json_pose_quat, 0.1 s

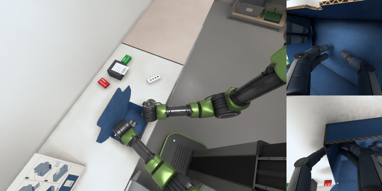R 464 -116 42, 27 5 -96, 0 100 5, 23, tips 0 -20 145, 12 20 146, -12 20 147. L 493 5 29, 1 -56 -83, 0 83 -56, 25, tips 0 21 145, 12 -21 147, -12 -21 146. Base. Camera 323 132 903, 21 -37 -91, -90 -43 -4
{"right": {"position": [0.464, -0.116, 0.042], "rotation": [0.134, 0.004, 0.991, 0.027], "gripper": 0.023, "thumb": [0.000, -0.020, 0.145], "index": [0.012, 0.020, 0.146], "middle": [-0.012, 0.020, 0.147]}, "left": {"position": [0.493, 0.005, 0.029], "rotation": [0.004, -0.001, 0.956, -0.292], "gripper": 0.025, "thumb": [0.000, 0.021, 0.145], "index": [0.012, -0.021, 0.147], "middle": [-0.012, -0.021, 0.146]}, "base": [0.000, 0.000, 0.000]}

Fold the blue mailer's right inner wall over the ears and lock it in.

{"right": {"position": [0.465, -0.117, 0.040], "rotation": [0.133, 0.004, 0.991, 0.027], "gripper": 0.006, "thumb": [0.000, -0.008, 0.141], "index": [0.012, 0.011, 0.143], "middle": [-0.012, 0.011, 0.144]}, "left": {"position": [0.490, 0.006, 0.024], "rotation": [0.000, -0.002, 0.957, -0.291], "gripper": 0.057, "thumb": [0.000, 0.053, 0.148], "index": [0.012, -0.022, 0.147], "middle": [-0.012, -0.021, 0.147]}}
